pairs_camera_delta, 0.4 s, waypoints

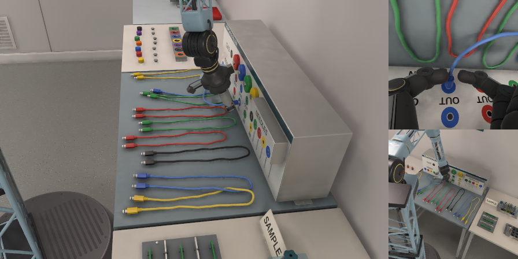R 119 -94 1211, 37 59 72, -26 -68 69, 14, tips 0 -20 158, 30 120 161, 0 17 160, -30 120 161. Camera 1566, 3 -79 -62

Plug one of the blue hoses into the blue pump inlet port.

position x=+2 y=+3 z=+0 grip=-14 thumb thumb_x=+0 thumb_y=+6 thumb_z=+0 index index_x=+0 index_y=+5 index_z=-4 middle middle_x=+0 middle_y=-8 middle_z=+0 ring ring_x=+0 ring_y=+5 ring_z=-4
